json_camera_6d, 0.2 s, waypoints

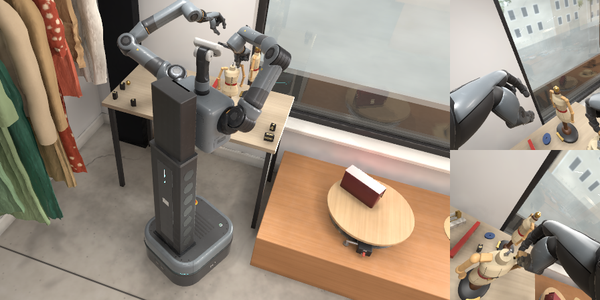R 79 -461 2104, -5 65 75, 49 -64 59, 3, tips 16 31 123, 24 55 125, 6 45 64, -14 43 56. L -25 -640 2086, 41 57 71, -48 80 -37, 18, tips 16 -22 123, 26 -70 124, 6 -44 75, -13 -41 66. Base. Camera 1428, 8 -73 -68
{"right": {"position": [0.079, -0.461, 2.104], "rotation": [-0.868, -0.404, 0.289, 0.494, -0.639, 0.590], "gripper": 0.003, "thumb": [0.016, 0.031, 0.123], "index": [0.024, 0.055, 0.125], "middle": [0.006, 0.045, 0.064], "ring": [-0.014, 0.043, 0.056]}, "left": {"position": [-0.025, -0.640, 2.086], "rotation": [0.776, 0.192, -0.600, -0.482, 0.795, -0.368], "gripper": 0.018, "thumb": [0.016, -0.022, 0.123], "index": [0.026, -0.070, 0.124], "middle": [0.006, -0.044, 0.075], "ring": [-0.013, -0.041, 0.066]}, "base": [0.000, 0.000, 0.000]}

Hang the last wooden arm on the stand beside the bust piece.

{"right": {"position": [0.080, -0.462, 2.106], "rotation": [-0.895, -0.361, 0.261, 0.442, -0.653, 0.615], "gripper": 0.000, "thumb": [0.024, 0.061, 0.111], "index": [0.022, 0.025, 0.108], "middle": [0.006, 0.045, 0.064], "ring": [-0.013, 0.043, 0.056]}, "left": {"position": [-0.025, -0.640, 2.085], "rotation": [0.776, 0.192, -0.600, -0.482, 0.795, -0.368], "gripper": 0.018, "thumb": [0.016, -0.022, 0.123], "index": [0.026, -0.070, 0.124], "middle": [0.006, -0.044, 0.074], "ring": [-0.013, -0.041, 0.066]}, "base": [0.000, 0.000, 0.000]}
